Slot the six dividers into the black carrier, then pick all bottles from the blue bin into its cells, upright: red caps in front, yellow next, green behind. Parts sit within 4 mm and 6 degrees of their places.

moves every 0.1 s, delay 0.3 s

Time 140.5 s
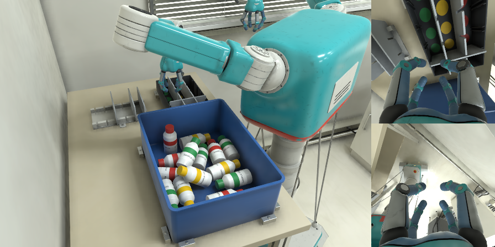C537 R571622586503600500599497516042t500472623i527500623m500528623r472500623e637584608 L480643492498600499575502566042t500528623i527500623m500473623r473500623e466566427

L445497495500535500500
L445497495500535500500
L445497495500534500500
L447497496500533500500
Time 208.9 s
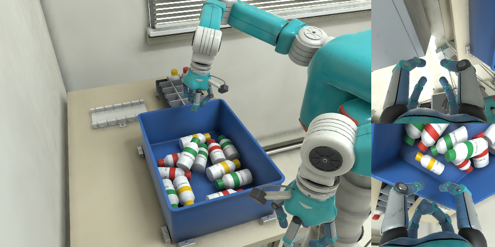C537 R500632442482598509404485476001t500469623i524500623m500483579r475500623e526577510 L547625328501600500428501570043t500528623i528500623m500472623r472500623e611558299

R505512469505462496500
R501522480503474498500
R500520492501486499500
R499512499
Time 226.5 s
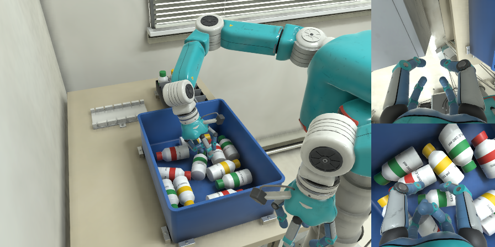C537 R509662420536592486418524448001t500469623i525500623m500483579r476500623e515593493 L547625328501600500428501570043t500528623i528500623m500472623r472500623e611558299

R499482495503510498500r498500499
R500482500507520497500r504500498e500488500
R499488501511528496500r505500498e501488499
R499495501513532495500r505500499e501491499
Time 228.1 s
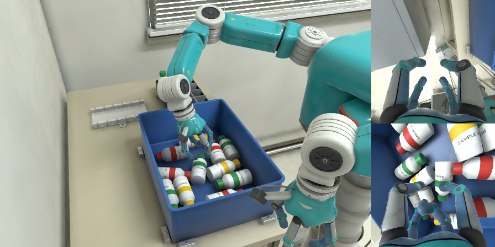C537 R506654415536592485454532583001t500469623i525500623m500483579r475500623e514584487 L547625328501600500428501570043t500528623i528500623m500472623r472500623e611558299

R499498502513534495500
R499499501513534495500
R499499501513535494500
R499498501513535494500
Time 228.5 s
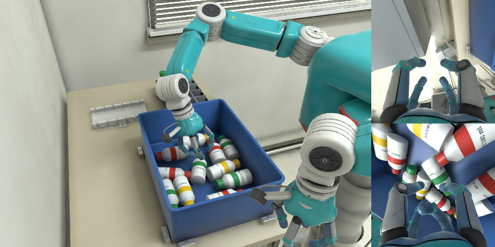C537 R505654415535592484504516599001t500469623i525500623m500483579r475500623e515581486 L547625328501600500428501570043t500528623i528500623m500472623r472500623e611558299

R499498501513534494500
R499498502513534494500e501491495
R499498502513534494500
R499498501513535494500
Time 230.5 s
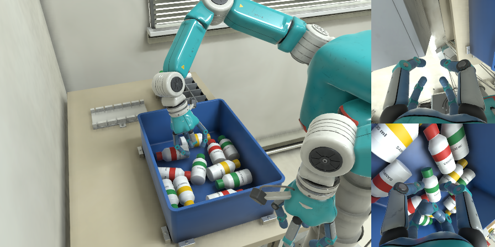C537 R501653417533593483529473408001t500469623i525500623m500483579r475500623e517566478 L547625328501600501428501570043t500528623i528500623m500472623r472500623e611558299

R500499500502506499500
R501499501
hold
R501498501500500500500
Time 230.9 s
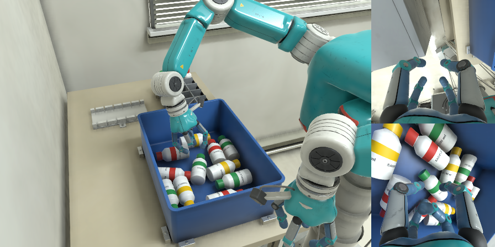C537 R501653417533593483497483402001t500469623i525500623m500483579r475500623e518565477 L547625328501600500428501570043t500528623i528500623m500472623r472500623e611558299

hold
hold
R501502501504500500500
R502505502508501500500e498503490
R503508503511501500500e496507488
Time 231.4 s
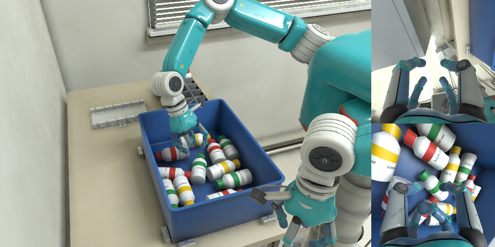C537 R501653418534593483495483401001t500469623i525500623m500483579r475500623e518565477 L547625328501600500428501570043t500528623i528500623m500472623r472500623e611558299

R504511504513500499500
R505512505514500499500
R505513504514501499500
R506515505511501500500
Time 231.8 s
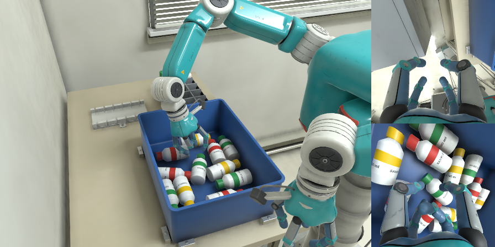C537 R501657419534594494494496400001t500469623i525500623m500483579r475500623e517566473 L547625328501600500428501570043t500528623i528500623m500472623r472500623e611558299

R507518505507500500500
R508517504504500500500
R507513502
R504507502
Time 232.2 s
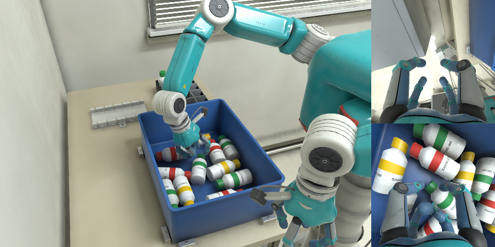C537 R503663421535593511493514401001t500469623i525500623m500483579r475500623e516568464 L547626328501600500428501570043t500528623i528500623m500472623r472500623e611558299

hold
hold
hold
Ri495500501r505500501
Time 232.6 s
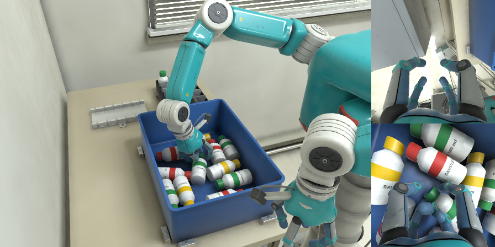C537 R505668422535593513493516402001t500469623i525500623m500483579r475500623e515571462 L547625328501600500428501570043t500528623i528500623m500472623r472500623e611558299

hold
Ri495500501r505500501
Ri495500501r505500501
Ri495500500r505500500
Ri494500500r506500500
Ri494500500r507500499
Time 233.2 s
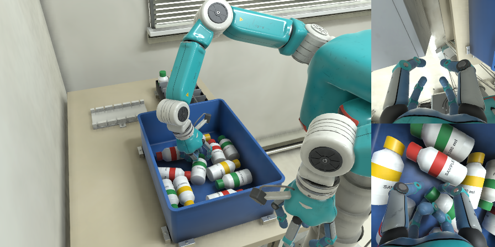C537 R505668422535593513493516402001t500469623i521500625m500483579r479500624e515571462 L547625328501600500428501570043t500528623i528500623m500472623r472500623e611558299

Ri494500499
Ri492500498r508500498
R501499500
hold
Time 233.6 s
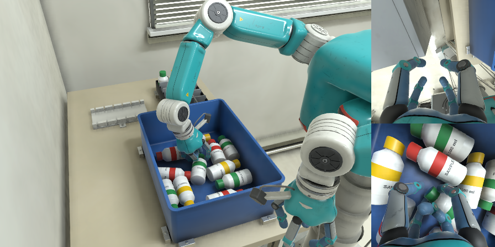C537 R505668422535593513493516402001t500469623i519500626m500483579r482500626e515571462 L547625328501600500428501570043t500528623i528500623m500472623r472500623e611558299

hold
R499489498499501502500
R497480496499502504500
R496475496499501508500
R497474496498500510500
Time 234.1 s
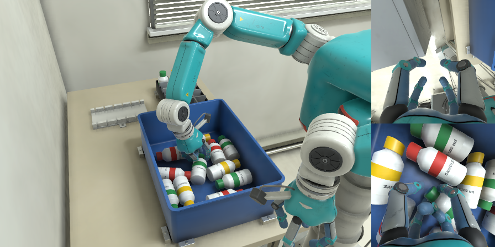C537 R505668422535593513493516402001t500469623i519500627m500483579r482500626e515571462 L547625328501600500428501570043t500528623i528500623m500472623r472500623e611558299

R499476496497499512500
R500480496497497513500
R501484495497495512500
R502486494496495511500
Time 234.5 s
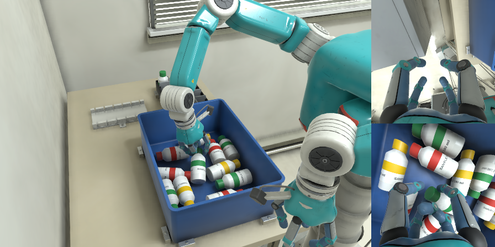C537 R503658419524597510490513401001t500469623i519500627m500483579r482500626e518563464 L547625328501600500428501570043t500528623i528500623m500472623r472500623e611558299

R502487493495494509500
R502487492495494507500
R502486493496496505500
R501485494497498502500
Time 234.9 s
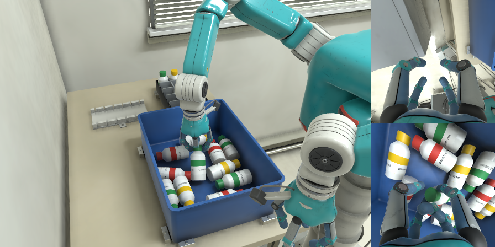C537 R503652417506600506496506400001t500469623i519500627m500483579r482500626e522554465 L547625328501600501428501570043t500528623i528500623m500472623r472500623e611558299

R501489497
R500495499499499500500
hold
hold
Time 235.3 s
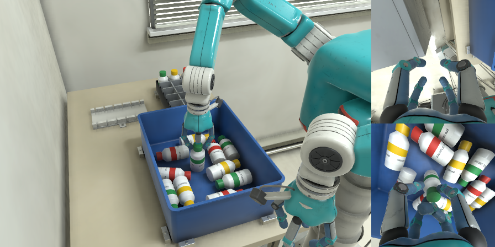C537 R503647414500600500501500400001t500469623i519500627m500483579r482500626e525549467 L547625328501600500428501570043t500528623i528500623m500472623r472500623e611558299

R501495500
R501490501
R501482501
R501474501500501500500
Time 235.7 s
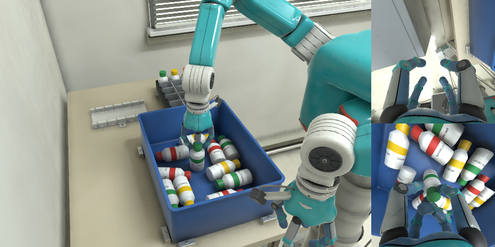C537 R503647414500600500501500400001t500469623i519500627m500483579r482500626e525549467 L547625328501600500428501570043t500528623i528500623m500472623r472500623e611558299

R501463501
R501455502499502501500
R499452507499504501500
R497453514499505501500
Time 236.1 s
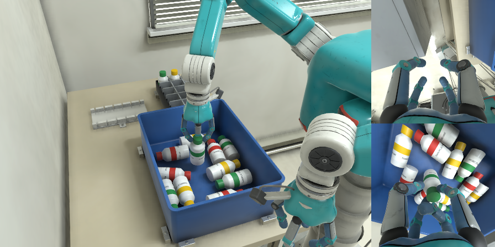C537 R503638414500600500500500400001t500469623i519500627m500483579r482500626e527546470 L547625328501600500428501570043t500528623i528500623m500472623r472500623e611558299

R494460525498506501500
R491469536498507500500e508504543
R489480547498507500500e503519553
R486490555498507501500e503528557
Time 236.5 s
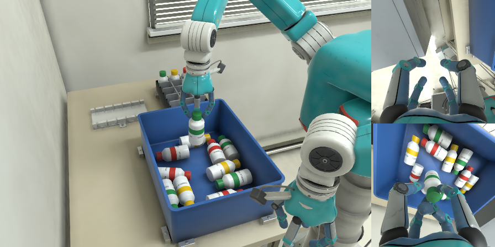C537 R502619418498600498495498400001t500469623i519500627m500483579r482500626e533540478 L547625328501600501428501570043t500528623i528500623m500472623r472500623e611558299

R485496558498506501500e506533556
R485498559499506501500e510532550
R485499560499507501500e513531544
R485500560498507501500e516529539
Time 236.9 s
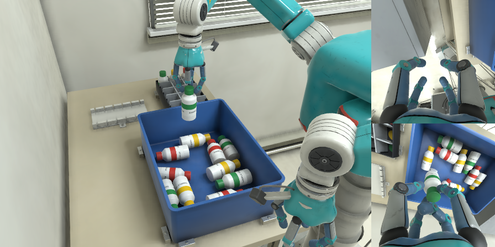C537 R496612439498600494484494401001t500469623i519500627m500483579r482500626e536546500 L547625328501600501428501570043t500528623i528500623m500472623r472500623e611558299

R485500560498507501500
R485499558499506501500
R485500559499506500500
R485500559498506500500
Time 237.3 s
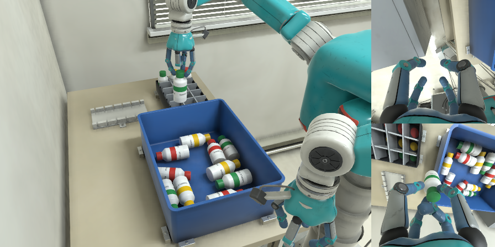C537 R490612464496600492475491404001t500469623i519500627m500483579r482500626e541560520 L547625328501600501428501570043t500528623i528500623m500472623r472500623e611558299

R484500559498507501500
R485500558498507501500
R486502555498506500500
R487504551499505500500
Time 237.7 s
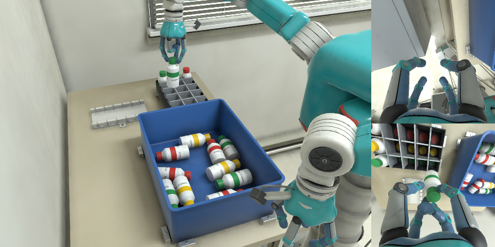C537 R483613490495599489466488407001t500469623i519500627m500483579r482500626e548569530 L547625328501600500428501570043t500528623i528500623m500472623r472500623e611558299

R489507542499505501500
R492509531499504501500
R496510520
R498509511500501500500
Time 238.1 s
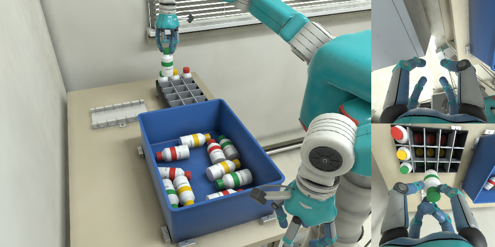C537 R477615513493599487458485410001t500469623i519500627m500483579r482500626e551572533 L547625328501600500428501570043t500528623i528500623m500472623r472500623e611558299

R499506505
R500502501
R501500500
hold
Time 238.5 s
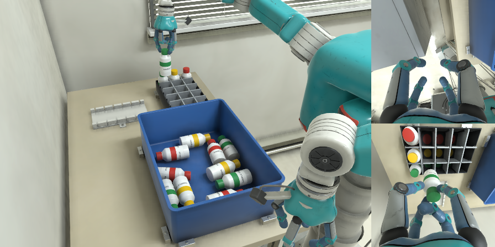C537 R475620521493599486455485412001t500469623i519500627m500483579r482500626e551573533 L547625328501600500428501570043t500528623i528500623m500472623r472500623e611558299

hold
hold
R501505501
R502512502
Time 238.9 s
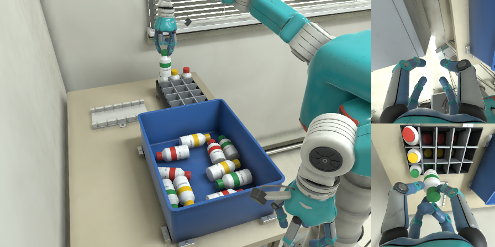C537 R475621521493599486455485412001t500469623i519500627m500483579r482500626e551573533 L547625328501600500428501570043t500528623i528500623m500472623r472500623e611558299

R502514502
R502514501
R501513501
R501512501
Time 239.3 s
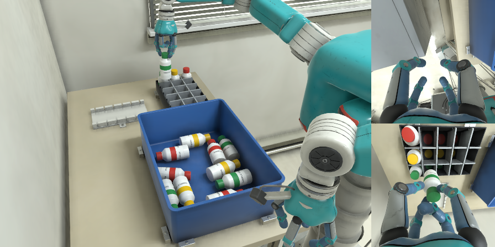C537 R476624521493599487455485412001t500469623i519500627m500483579r482500626e552573533 L547625328501600500428501570043t500528623i528500623m500472623r472500623e611558299

R501510501
R501509500
R501508500
R500507500
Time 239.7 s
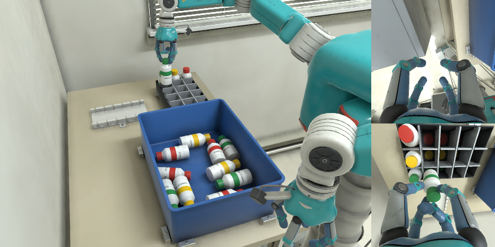C537 R476630522493599487455485412001t500469623i519500627m500483579r482500626e552574534 L547625328501600500428501570043t500528623i528500623m500472623r472500623e611558299

hold
hold
hold
R501509500501500500500
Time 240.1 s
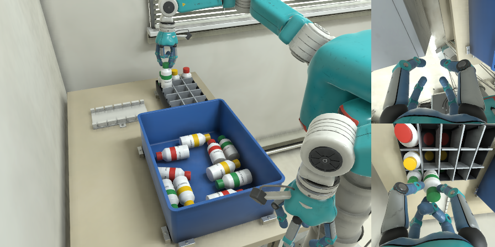C537 R476634522493599486455485412001t500469623i519500627m500483579r482500626e552574533 L547625328501600500428501570043t500528623i528500623m500472623r472500623e611558299

R500520499502500499500
R499526498503500498500
R499526497503500498500
R500523498
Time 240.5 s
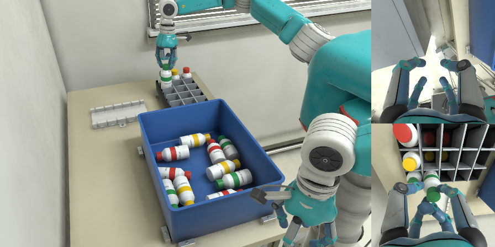C537 R476637522493599488455486412001t500469623i519500627m500483579r482500626e551574533 L547625328501600500428501570043t500528623i528500623m500472623r472500623e611558299

R501517500
R501509501
hold
hold
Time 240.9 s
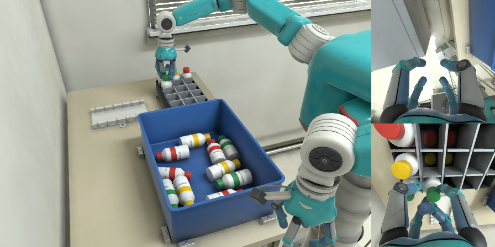C537 R475649521496599491455490411001t500469623i519500627m500483579r482500626e547573530 L547625328501600500428501570043t500528623i528500623m500472623r472500623e611558299

hold
Rt500482501i506500501r494500501
Rt500483501i506500500r494500500
Rt500481500
Rt500481498i504500499r496500499
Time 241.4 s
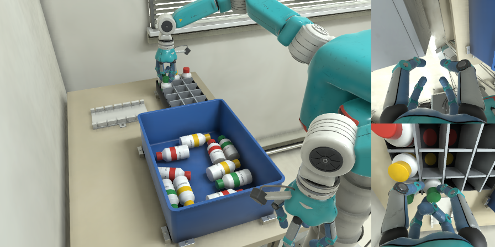C537 R475650521495599491455489411001t500468623i519500627m500483579r482500626e546573530 L547625328501600500428501570043t500528623i528500623m500472623r472500623e611558299

Rt500481497i500500499r499500500
Rt500481496i499500500r501500500
Rt500481494
Rt500482494
